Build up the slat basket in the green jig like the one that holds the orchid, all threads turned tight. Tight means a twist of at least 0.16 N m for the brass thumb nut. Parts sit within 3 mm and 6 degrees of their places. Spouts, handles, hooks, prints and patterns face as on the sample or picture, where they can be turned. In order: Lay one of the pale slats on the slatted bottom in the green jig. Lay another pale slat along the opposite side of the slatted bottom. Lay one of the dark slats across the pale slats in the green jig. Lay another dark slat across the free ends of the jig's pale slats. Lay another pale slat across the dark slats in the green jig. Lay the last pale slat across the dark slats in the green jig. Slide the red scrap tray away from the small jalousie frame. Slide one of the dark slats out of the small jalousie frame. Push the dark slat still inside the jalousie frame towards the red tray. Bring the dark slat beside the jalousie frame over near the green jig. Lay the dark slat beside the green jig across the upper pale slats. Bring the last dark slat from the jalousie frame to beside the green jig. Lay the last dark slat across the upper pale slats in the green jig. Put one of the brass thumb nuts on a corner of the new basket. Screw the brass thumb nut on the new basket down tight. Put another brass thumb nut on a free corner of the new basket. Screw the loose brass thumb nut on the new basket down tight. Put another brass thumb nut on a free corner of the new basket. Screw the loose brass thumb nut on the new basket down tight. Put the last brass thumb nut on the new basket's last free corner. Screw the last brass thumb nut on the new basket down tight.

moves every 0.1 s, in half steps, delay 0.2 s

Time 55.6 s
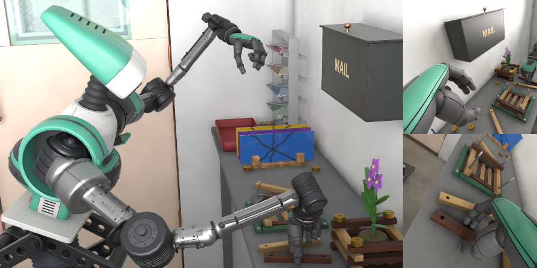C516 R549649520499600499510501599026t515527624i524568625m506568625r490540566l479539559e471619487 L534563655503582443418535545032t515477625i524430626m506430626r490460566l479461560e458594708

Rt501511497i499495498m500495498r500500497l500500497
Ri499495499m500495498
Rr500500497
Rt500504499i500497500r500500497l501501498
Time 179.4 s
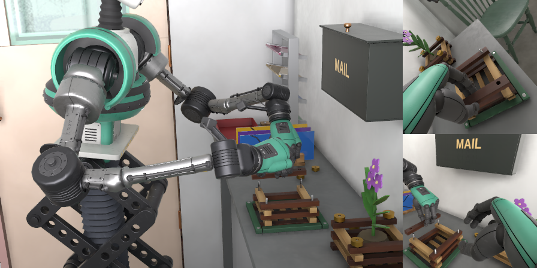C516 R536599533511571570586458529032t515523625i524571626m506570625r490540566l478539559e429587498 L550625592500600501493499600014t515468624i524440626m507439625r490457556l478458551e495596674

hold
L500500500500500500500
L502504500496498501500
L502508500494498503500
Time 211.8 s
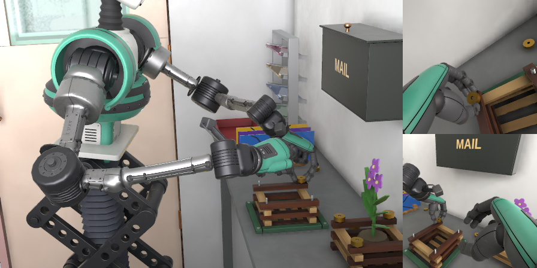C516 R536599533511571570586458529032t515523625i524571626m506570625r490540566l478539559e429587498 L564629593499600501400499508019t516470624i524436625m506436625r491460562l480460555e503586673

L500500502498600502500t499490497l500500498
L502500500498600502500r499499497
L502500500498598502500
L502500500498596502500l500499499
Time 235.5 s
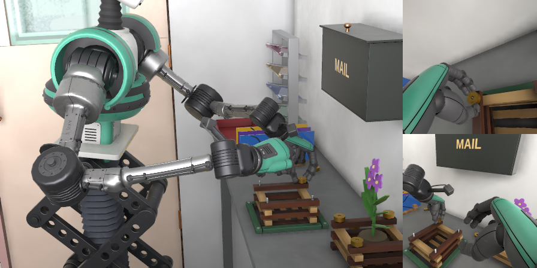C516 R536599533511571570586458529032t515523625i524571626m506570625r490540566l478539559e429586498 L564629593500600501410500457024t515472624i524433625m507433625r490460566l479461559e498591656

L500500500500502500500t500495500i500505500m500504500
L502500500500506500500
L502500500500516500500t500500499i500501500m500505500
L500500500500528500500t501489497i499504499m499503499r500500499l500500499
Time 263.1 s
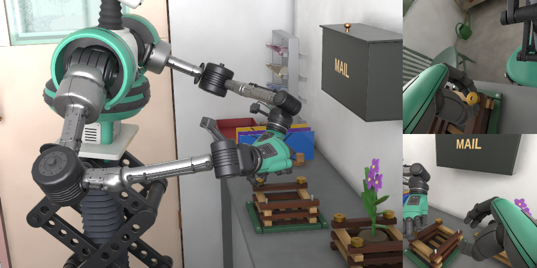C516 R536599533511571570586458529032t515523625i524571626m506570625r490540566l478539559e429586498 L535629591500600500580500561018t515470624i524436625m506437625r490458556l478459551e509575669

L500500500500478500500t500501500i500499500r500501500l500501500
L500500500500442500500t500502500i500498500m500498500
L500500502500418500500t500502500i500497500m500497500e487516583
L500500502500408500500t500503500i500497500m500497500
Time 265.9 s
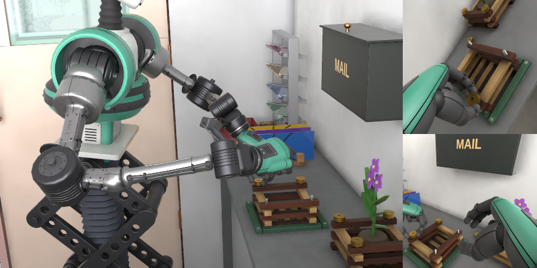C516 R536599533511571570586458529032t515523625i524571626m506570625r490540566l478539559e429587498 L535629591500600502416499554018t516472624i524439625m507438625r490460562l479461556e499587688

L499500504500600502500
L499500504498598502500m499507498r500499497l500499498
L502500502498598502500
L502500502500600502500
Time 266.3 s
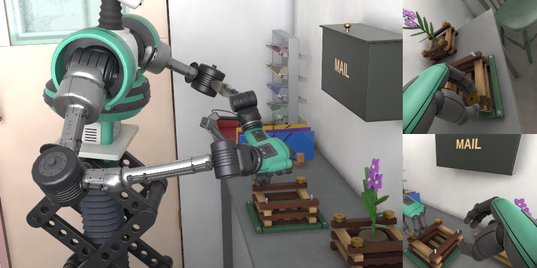C516 R536599533511571570586458529032t515523625i524571626m506570625r490540566l478539559e429587498 L535629591500600502482498598018t516471624i524439625m506438625r490460558l479460553e503578693

L504500503500600502500
L504500501498600502500t499490497r500499499l500499499
L502500500498598502500
L502500500500590502500
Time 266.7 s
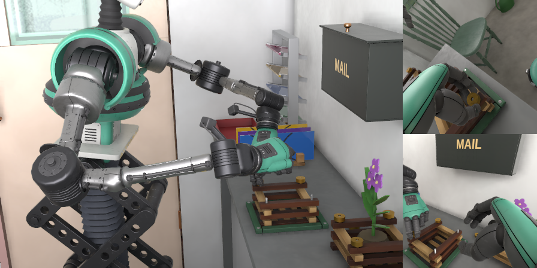C516 R536599533511571570586458529032t515523625i524571626m506570625r490540566l478539559e429587498 L535629591500600501544499590018t516472624i524439625m506438625r490459557l479460552e507576683

L502500500500578500500t499492498i500504499m500505498
L502500500500550500500t500497499i500502499m500502499
Lt500501500i500499500m500499500
L500500500502476500500t500501500m500499500
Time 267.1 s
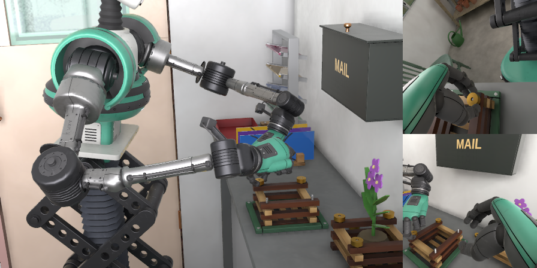C516 R536599533511571570586458529032t515523625i524571626m506570625r490540566l478539559e429587498 L535629591500600500583500555018t516472624i524439625m506438625r490458557l478459551e510574668

L500500500502438500500t500502500i500498500m500498500e492510563
L500500500500410500500t500502500i500497500m500498500
L500500502500396500500t500503500i500496500m500496500
L500498502498392500500t500501500i499496500m500497500
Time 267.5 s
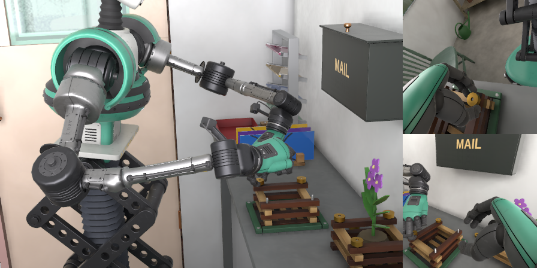C516 R536599533511571570586458529032t515523625i524571626m506570625r490540566l478539559e429587498 L536629591500600502549499587024t516474624i524435625m506436626r490458557l478459551e509576678

L498498500498394500500m500497500r500501502l500501501e471516567
L496500497498394500500i500498500m500497500e457552539
L498500498500392498500t499500500r500501506l500501505e448576511
L500500500500388498500r500501504
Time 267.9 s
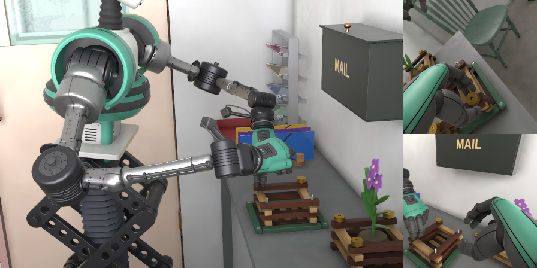C516 R536599533511571570586458529032t515523625i524571626m506570625r490540566l478539559e429587498 L535630591499600501474499597029t516475624i523432625m506432626r491459558l478460552e502581692

L502496500500388498500
L500498498500388498500r500500502
L500500498502388498500t500499500i500501500m500502499r499500504l501501504
L500500498502398500500t500496500i500504500m500506499
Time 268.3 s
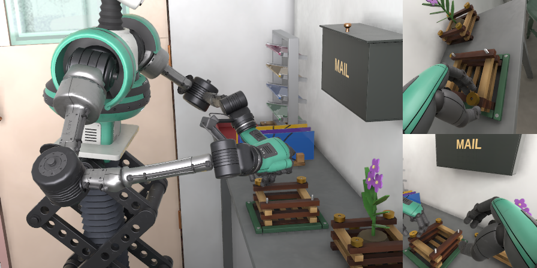C516 R536599533511571570586458529032t515523625i524571626m506570625r490540566l478539559e429587498 L535629591500600501417499556029t515475624i524432625m506431626r491460562l478460556e494594687

L498498500502412500500m500505500
L498500502502442498500t500496500i500504500m500504500e495510447
Lt500497500i500504500m500499500
Lt500497500i500504500
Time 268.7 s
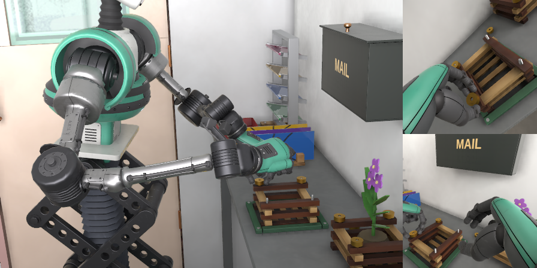C516 R536599533511571570586458529032t515523625i524571626m506570625r490540566l478539559e429587498 L535629591501600500400501497021t515471624i524436625m506434626r490460566l479461560e492599673

Lt500499500i500505500
Lt500498499i499501499m500503499l500500499
Lt500494499i499503499m500505499r500499498l500500498
L498500500502512502500t501490497i499504498m500506498r500500497l501500497
L498500502502542502500t500492498m500504499
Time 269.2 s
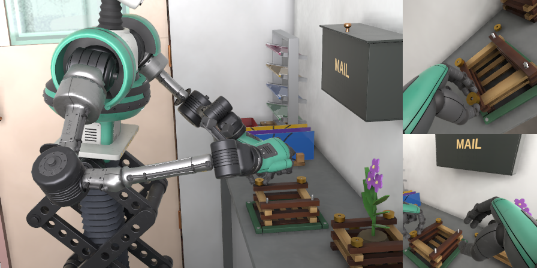C516 R536599533511571570586458529032t515523625i524571626m506570625r490540566l478539559e429587498 L535629591501600501400501496020t515470624i524437625m506434625r490460566l479461560e492599672

L500500502500572502500t500494499r500500497l501499497
L500500502498594500500r500500497
L500500502498606500500t500493498m500504499l500500498e516458579
L499500504500610502500t500492498r500500497l500500498
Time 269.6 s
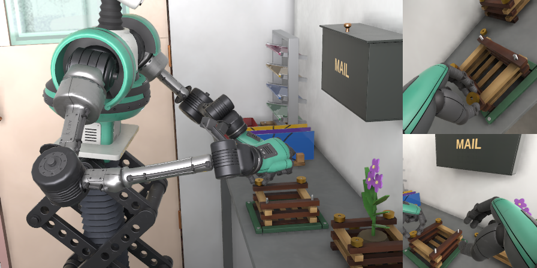C516 R536599533511571570586458529032t515523625i524571626m506570625r490540566l478539559e429587498 L535629591499600502405499533018t516469624i524437625m506435625r490460562l479461556e493596683

L501500504500610502500t500491498i499505499m500505499l500500498
L502500502498608502500m500505498r500499497l500499498
L502500502498606502500t500492497l500499498
L504500503498608502500
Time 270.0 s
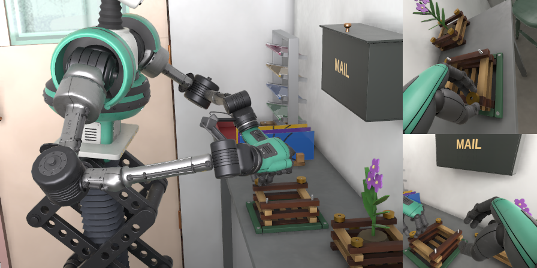C516 R536599533511571570586458529032t515523625i524571626m506570625r490540566l478539559e429586498 L535629592500600502457498590018t516469624i524437625m506435625r490460559l479460554e499586692

L504500501498610502500r500499498l500499498
L504500499498610502500
L504498499500608502500
L502498498500598502500t498491498r500498499l500499500
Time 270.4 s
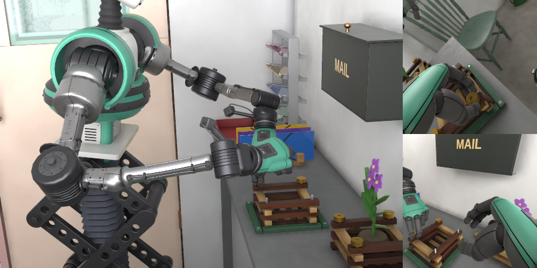C516 R536599533511571570586458529032t515523625i524571626m506570625r490540566l478539559e429586498 L535629592500600501534499594018t516469623i524437625m506436625r490459557l478459551e505581682

L500498498500578500500t499494499i499503499m500503499r500499500
L498498498500546500500t500499500i500501500m500501500r500500501l500500501
L498500498500508500500t500501500i500499500m500499500r500501500l500501500
L498500500500464500500t500501500i500498500m500498500r500501500
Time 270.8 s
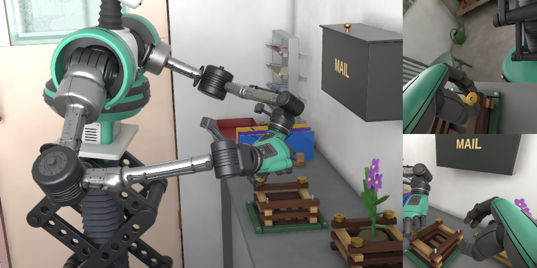C516 R536599533511571570586458529032t515523625i524571626m506570625r490540566l478539559e429586498 L536629591500600500584500555019t516470624i524437625m506436625r490458556l478458551e509577667

L500500500502428500500t500501500i500497500m500497500
L500500502500404500500t500502500i500497500m500497500e480524590
L500500500500394500500
L498500502500392500500m500499500
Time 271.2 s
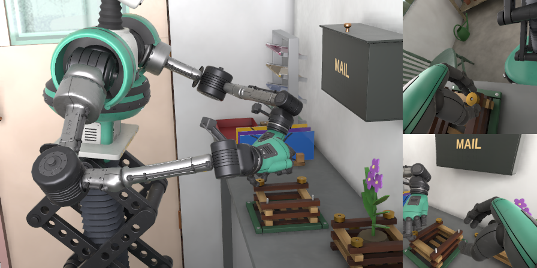C516 R536599533511571570586458529032t515523625i524571626m506570625r490540566l478539559e429587498 L536629591500600501552499585024t516472624i524434625m507433625r490459556l478459551e506580679

L498498500498394498500i500497500r500501502l501501502
L496498499498396498500t500501500r500501506l501501505e463536537
L498498500500396500500l501501505
L500500500500392500500t499501500
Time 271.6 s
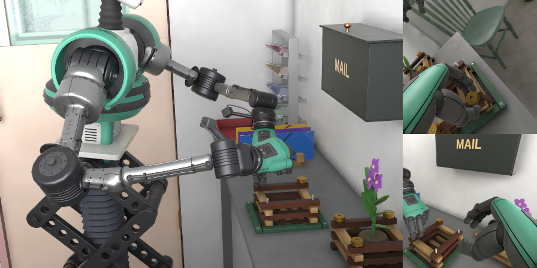C516 R536599533511571570586458529032t515523625i524571626m506570625r490540566l478539559e429587498 L536629591501600502487499599026t516473624i524432625m507432625r490459557l478460552e499585692

L500500498500390498500t499501500m500499500r500500502l500500502
L500500498500388498500r500500502l500500502
L500500498500390500500t500498500i500503500m500502500r500500504l501501503
L500500500502400500500t500496500i500505500m500504500
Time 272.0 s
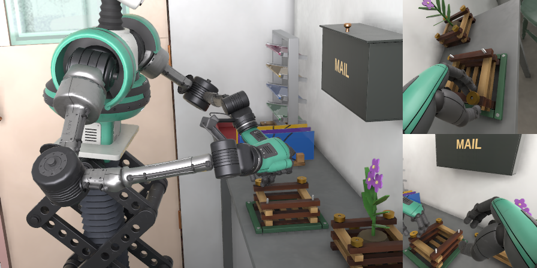C516 R536599533511571570586458529032t515523625i524571626m506570625r490540566l478539559e429587498 L535629591500600501415500552028t515475624i524431625m507431625r490460563l478460557e494595686

L498500500504416501500
L496500499504450501500t500497500i500505500m500504500
Lt500497500i500503500m500504500
L498502502502496500500t500497500i499500500m499500500
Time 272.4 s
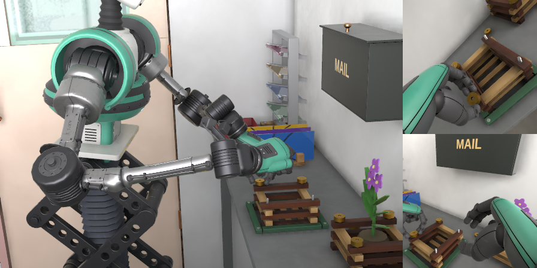C516 R536599533511571570586458529032t515523625i524571626m506570625r490540566l478539559e429587498 L535629591500600500400500497021t515471624i524435626m507434625r490460566l479461559e491600672

Lt500499499i499502499m500501499
Lt500495499i499504499m500503499r500500498l500499499
L500502502502506500500t500491497i499508498m500506498r500500497l500500497
L500502502500534500500l501500497
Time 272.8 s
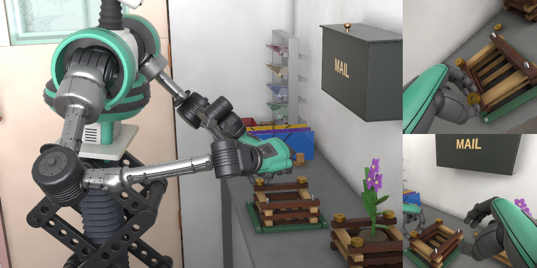C516 R536599533511571570586458529032t515523625i524571626m506570625r490540566l478539559e429587498 L535629591500600501400500495020t515470624i524435626m506434625r490460566l479461559e491600671

L500502502500564500500t501490497r500500497l501500497
L499500504500588502500r500500497l501499497e514470579
L499500504500604502500
L499502504500610502500t500491498r500500497l500500498
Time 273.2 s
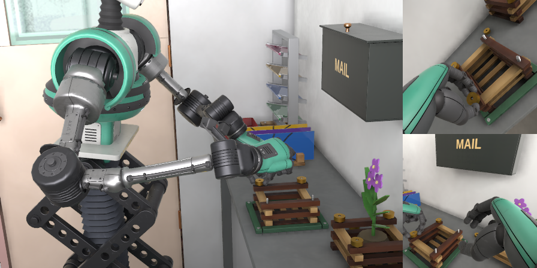C516 R536599533511571570586458529032t515523625i524571626m506570625r490540566l478539559e429587498 L535629591500600501404500527018t515469624i524437625m506436625r490460563l479461556e493597681

L500502502500610502500r500500497l500500498
L500500502498610502500
L502500502498610502500
L502500502498610502500r499499498l500499499
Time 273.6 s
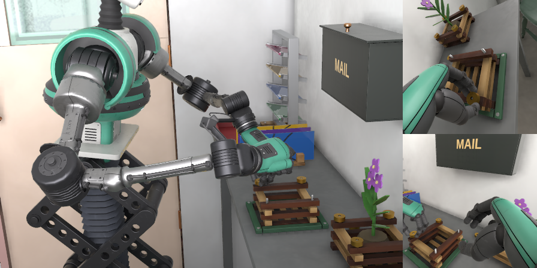C516 R536599533511571570586458529032t515523625i524571626m506570625r490540566l478539559e429586498 L535629592500600502460498592018t515469624i524437625m506436625r491460559l479460553e497588692

L502500500498612502500
L502500498498612502500
L502500498500610502500
L502500498500598502500r500499499l500499499
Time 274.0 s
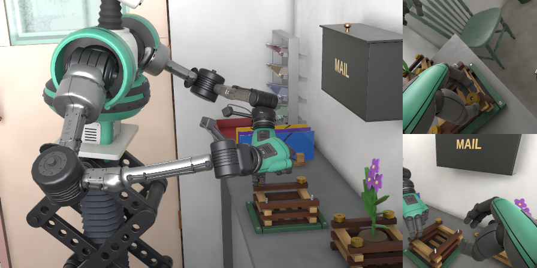C516 R536599533511571570586458529032t515523625i524571626m506570625r490540566l478539559e429586498 L535629592500600501529499596018t515469624i524437625m506436625r490459557l479459552e504582683

L502500498500582502500t499493498i499505499m500503499
L500500498500552500500t500498500i500502500m500501500l500499500
L498500498500518500500t500501500i500499500m500499500r500501501l500501501
L498500498500472500500t500501500i500499500m500498500
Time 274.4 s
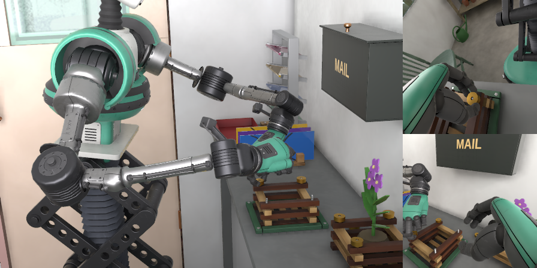C516 R536599533511571570586458529032t515523625i524571626m506570625r490540566l478539559e429586498 L536629591500600501581500558018t516470624i524437626m506436625r490459556l478458551e508577667

L500500500500434500500t500501500i500498500m500497500
L500500502500408498500t500502500i500497500m500497500e480526590
L500500502500396498500t500503500i500497500
L498500500500392500500
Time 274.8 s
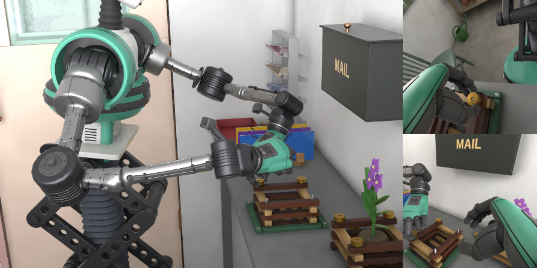C516 R536599533511571570586458529032t515523625i524571626m506570625r490540566l478539559e429587498 L536629591500600501562499578023t515472624i524435626m506434625r490460558l478460552e506581678

L498498500498394500500i500498500m500499500r500500502l501500502
L498500500498394500500r500500504l500500502
L498500500498394500500r500501504l501501505
L498500498500394498500m500499500r500499504l500501503
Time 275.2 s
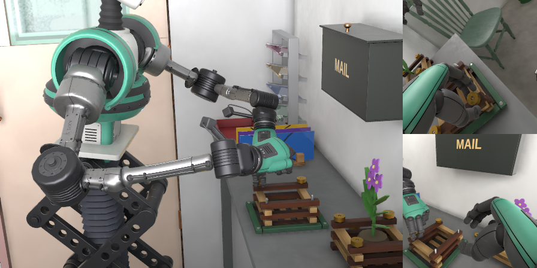C516 R536599533511571570586458529032t515523625i524571626m506570625r490540566l478539559e429587498 L536629592500600502490498599028t515475624i524432626m506432625r490460559l478460553e500585692

L500498498500392498500r500500504l500500503
L500498498500388498500l500500502
L500500500502388498500t500499500i500503499m500501500r500500503l501500503
L498500500502398500500t500496500i500506499m500504500l501501502e491530418
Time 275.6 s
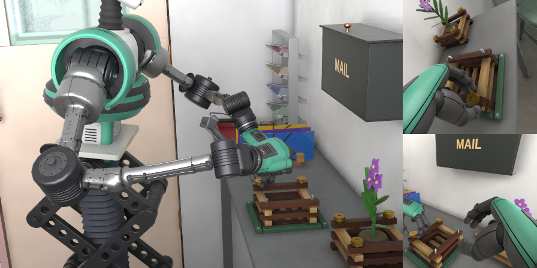C516 R536599533511571570586458529032t515523625i524571626m506570625r490540566l478539559e429587498 L535629591500600501423499563028t515475624i524431626m506431625r490460564l478460557e495593687

L498500500502412500500i500506500
L498500500502444498500t499496500m500504500
L498500500504476501500t500496500i499499500m500504500
Lt500501500m500505500
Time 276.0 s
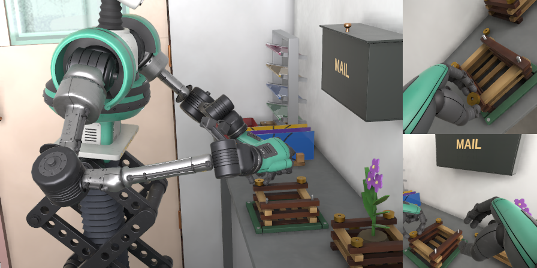C516 R536599533511571570586458529032t515523625i524571626m506570625r490540566l478539559e429587498 L535629591500600500400500500021t515472624i524436625m506435625r490460566l479461559e493598673

L500500502502500500500t501499500i499503500m500501500
L500502502500502500500t501494499i500507499m500502499r500500498l500500499
L498502502500526500500t500494499i500505500m500501499r500500497l500500497
L498502502500558500500t500493498i500504499m500502499
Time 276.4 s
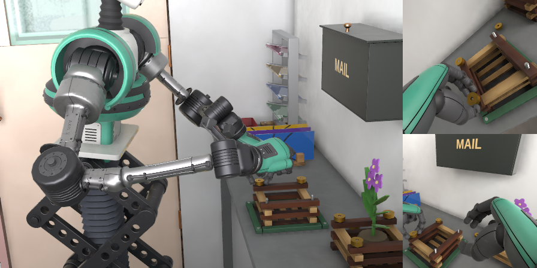C516 R536599533511571570586458529032t515523625i524571626m506570625r490540566l478539559e429587498 L535629591500600501400500495021t515472625i523436626m506436626r490460566l479461559e493598672

L498502502500586500500t500493498i499505499r500500497e512472576
L498502502500602502500t500492498i499506498m500503499r500500497l501499498
L499500504500608502500t501491498m500504498l501499498
L499500504500610502500i499507498r500500497l501499498
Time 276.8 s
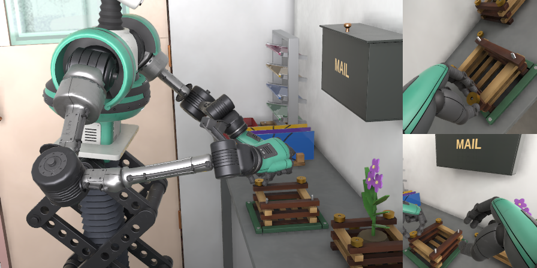C516 R536599533511571570586458529032t515523625i524571626m506570625r490540566l478539559e429586498 L535629591500600502413499549019t515470624i524436626m506436625r490460562l479461556e495593685

L500500502500610502500t501490497m500505498l500500498
L502500502498606502500r500499497l500500498
L502500502498604502500m500504499l500500498
L502500500498606502500
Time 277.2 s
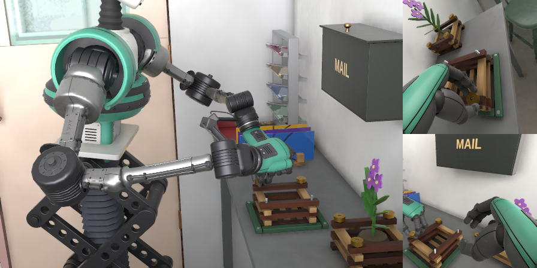C516 R536599533511571570586458529032t515523625i524571626m506570625r490540566l478539559e429587498 L535629592500600502465498593018t515470624i524437626m506436625r490460560l479460554e500584692

L502500500500608502500i498508498r499499498l500499499
L502500500500608502500
L502500500500602502500
L502500500500592502500t501491498r500499499l500499499
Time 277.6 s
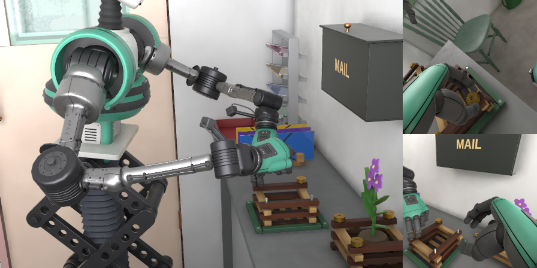C516 R536599533511571570586458529032t515523625i524571626m506570625r490540566l478539559e429586498 L535629592500600501540499592018t515469624i524436626m506436625r490459557l479460552e506580681

L502500498500566500500t500496499i500504499m500502499
L500498498500532500500t499500500i501500500m500499500r500500501l500501500
L500498498502490500500t499501500i500499500r500501501l500501501
L500500500502448500500t500501500i499498500m500498500
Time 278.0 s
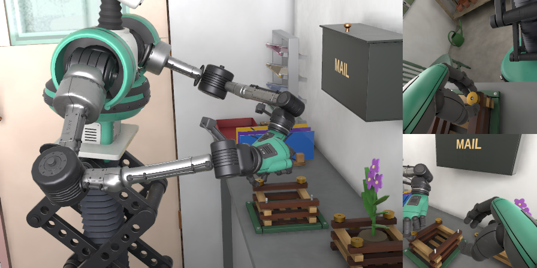C516 R536599533511571570586458529032t515523625i524571626m506570625r490540566l478539559e429586498 L536629591500600500583500555019t516471624i524436626m506436625r490458556l478459551e509576667

L500500500500416500500t500502500i499497500m500497500e483522582
L498500502500398500500t500503500i500496500m500496500
L498500502500392498500
L498500500498392498500i500497500r500500502l501500502
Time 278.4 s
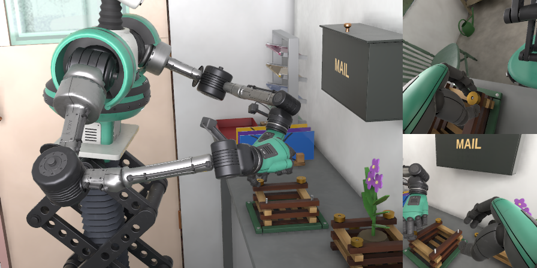C516 R536599533511571570586458529032t515523625i524571626m506570625r490540566l478539559e429587498 L536629591500600502544499590025t515473624i524433626m506433625r490459557l478459552e506580681

L498498498498396500500i500499499r500502503e463530548
L498498498498396500500r500501506l501501505
L500500500500394498500t500501500
L500500500500392498500r500500503l500500503
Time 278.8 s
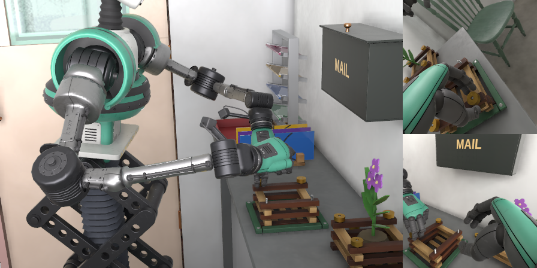C516 R536599533511571570586458529032t515523625i524571626m506570625r490540566l478539559e429586498 L535629591499600501478498597028t515474624i524431626m506431625r490460560l478460554e499585692

L500498498500394498500t500495500i500504500m500504500r500500503l500500503
L498498498500404498500t500495500r500500503
L498500500500428498500i500504500m500504500
L498500500502464500500t500501500i500504500m500505500
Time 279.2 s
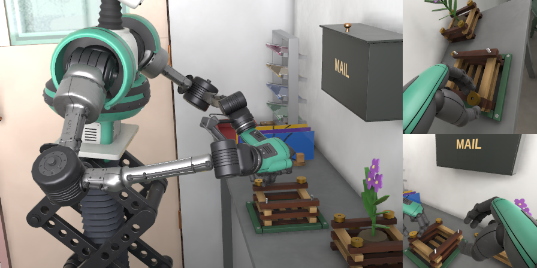C516 R536599533511571570586458529032t515523625i524571626m506570625r490540566l478539559e429586498 L535629591500600501416499555025t515473624i524432625m506433625r490460565l478460558e494594685

Li500504500m500499500
Li500504500m500499500
Lt501499500i499500500m500501500
Lt501494499i499501499m500504499r500500499
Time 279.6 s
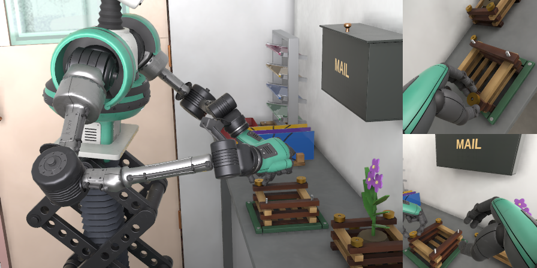C516 R536599533511571570586458529032t515523625i524571626m506570625r490540566l478539559e429586498 L535629591500600501406499533022t514473624i524437625m506435625r490460566l478460559e493596682

Lt501490498i499504499m500506499r500500497l501500498
Lt501490498m500506498
L500500502500512500500t501493498i500504499m500505498r500500497l501500497
L500500502500542500500r500500497
L500500502500572500500t500494498r500500497l500500498
